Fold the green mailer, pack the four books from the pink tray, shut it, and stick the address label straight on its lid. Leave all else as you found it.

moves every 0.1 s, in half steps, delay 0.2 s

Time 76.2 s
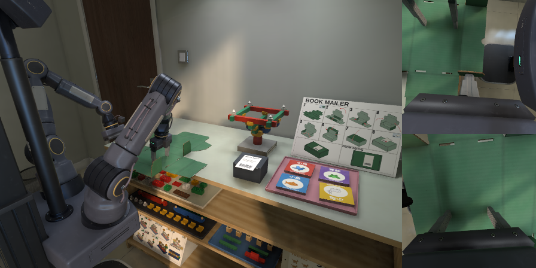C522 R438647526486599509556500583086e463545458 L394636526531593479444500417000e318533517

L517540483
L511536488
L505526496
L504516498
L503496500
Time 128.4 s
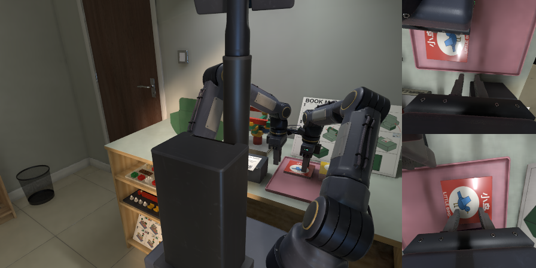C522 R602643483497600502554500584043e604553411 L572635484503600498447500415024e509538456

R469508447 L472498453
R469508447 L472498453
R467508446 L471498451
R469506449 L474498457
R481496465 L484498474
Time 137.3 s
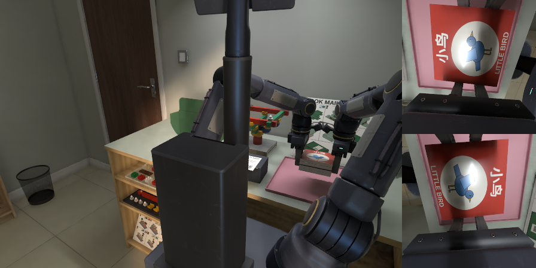C522 R615626450496600502552500585024e607535378 L588626467503600498448500414023e517536447

R493494500 L527492475 B500509500
R497494498 L531492473 B500510500
R500496497 L534494472 B500511500
R502496497 L538494470 B500512500
R501494496 L536492469 B500513500
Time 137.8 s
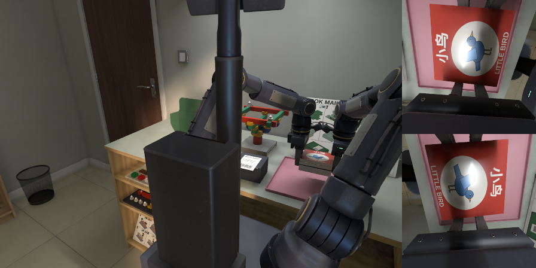C522 R615626450497600502552500585024e605534379 L588626467503600498448500414023e516537449

R505494493 L540492467 B500515500
R505494493 L539494469 B500515500
R506496492 L540492467 B501516500
R507496490 L541492465 B501516500
R507496493 L543492466 B500516500
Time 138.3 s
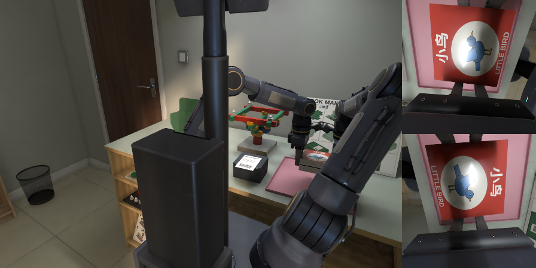C522 R615626450497600502552500585024e598534380 L588626467503600498448500414023e514540452

R509494491 L541492465 B500516500
R507494490 L541492465 B500516500
R505494493 L540494467 B500515500
R505496493 L540494467 B500515500
R502496494 L536492469 B500514500
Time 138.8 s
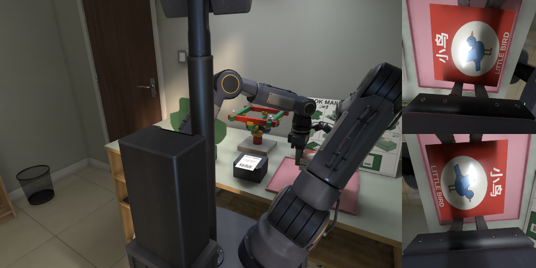C522 R615626450497600502552500585024e593534381 L588626467503600498448500415024e513543454

R501496496 L536492469 B500513500
R500496497 L534492472 B500511500
R498496499 L532492471 B500510500
R494496501 L530492475 B500509500
R492494501 L526492477 B500508500
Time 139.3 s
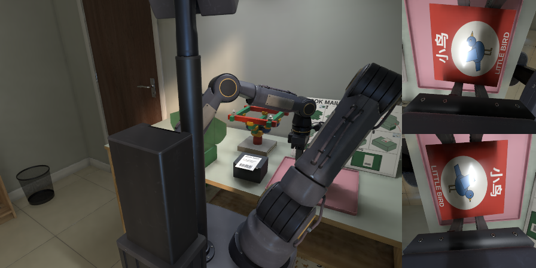C522 R615626450497600502552500585024e588534383 L588627467503600498448500415024e512546456

R489496505 L523492477 B500506500
R487496505 L521492480 B500504500
L518492481 B500503500
hold
hold
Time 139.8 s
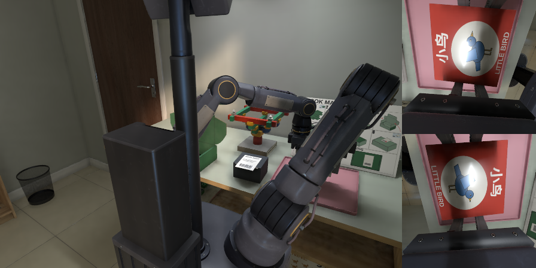C522 R615626450497600502553500585024e586535384 L588627467503600498448500415024e511547457

hold
hold
R461486504503500507500 L495482479496502492500
R437474495 L473472472
R419464487504502505500 L453460462499504492500
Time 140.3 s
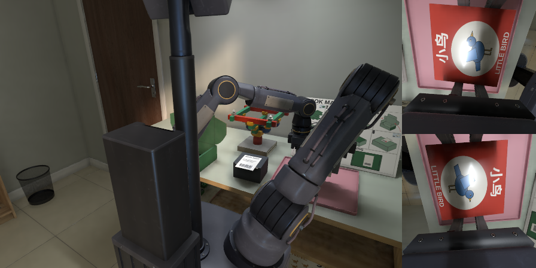C522 R615626450497600502553500585024e585535385 L588626467503600498448500415024e511548457

R406460481504504505500 L442454457497506493500
R397456480 L432452458
R394458487504502505500 L429454465497504493500
R389464505504502505500 L425462482497504493500
R388474527504502505500 L423472502495504494500
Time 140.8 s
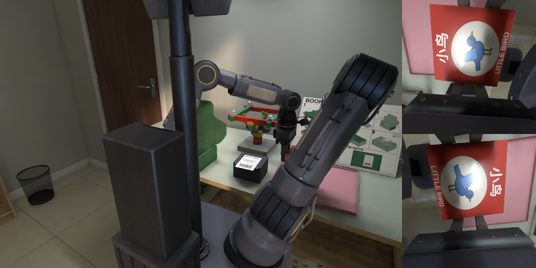C522 R596617443497600502555500583024e576528374 L569617461503600498445500416024e496535455

R392486547 L426482522
R394492561 L427488535
R397494567 L428492540
R397494567 L431492540
R398496566 L433492541
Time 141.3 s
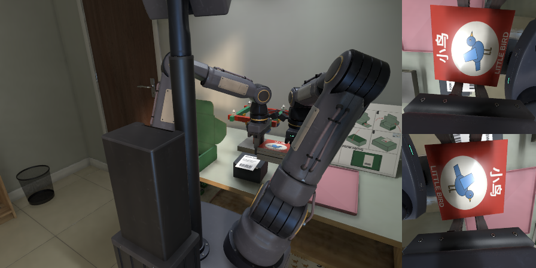C522 R572613451497600502557500582025e571526375 L545613469504600498444500417024e474527457

R397496567 L431492542
R399494568 L431494542
R397494567 L431494542
R397494567 L431494542
R397494567 L431494542
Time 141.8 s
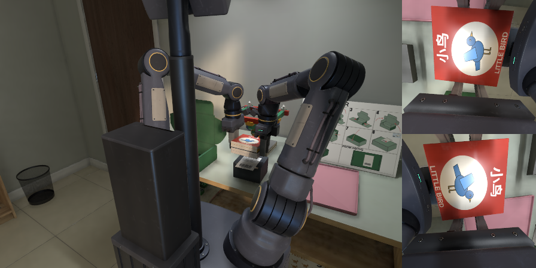C522 R547613468497600501557501582025e570529396 L521613486504600498444500417024e453524458

R398494566 L433496541
R397494567 L431496542
R398494566 L433496541
R399496564 L434498542
R402500563 L438504540
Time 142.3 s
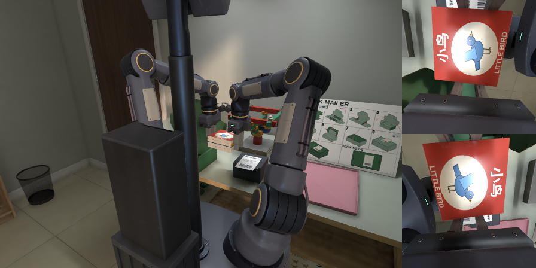C522 R527613482497600501556501583025e562532411 L500613500504600498444500417024e443524456

R404506565 L438510540
R408512562 L441516539
R409518561 L445520537
R409520561 L447524538
R413520559 L449524535
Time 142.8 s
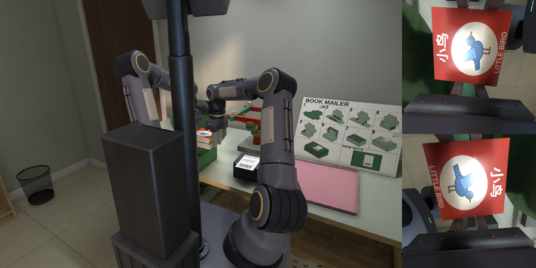C522 R504618498497600501556501583025e545543432 L477617517504600498444500417024e439525456

R414520557 L452524535
R418520555 L454524531
R432514545 L468518522
R448508532 L483512510
R465500519 L500506497
